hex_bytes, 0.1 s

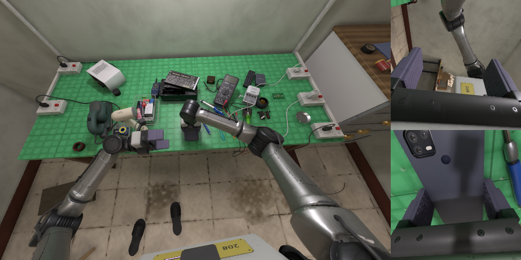R -23 651 300, 0 100 0, 100 0 6, 75. L -124 477 167, 99 0 10, 0 -100 0, 94. Camera 667, 0 92 40, 100 0 0

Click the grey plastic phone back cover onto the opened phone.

8008008008008008004E380080080080080080000A
